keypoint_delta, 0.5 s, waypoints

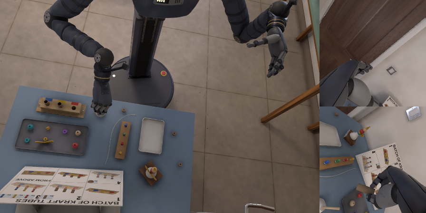R -87 1007 382, -37 89 -26, 40 -11 -91, 4, tips 15 36 125, 15 64 125, 6 45 65, -10 42 58, -22 41 53. L 459 659 466, -79 12 -60, -61 -5 79, 96, tips 15 12 123, 21 -106 124, 4 -106 125, -13 -107 122, -28 -104 102. Camera 1194, 16 92 37, 99 -17 0

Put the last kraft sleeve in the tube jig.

R430589566438450473437454482t501507498i501494499m500500500r500500501l501500499 L500500500500500500500500500
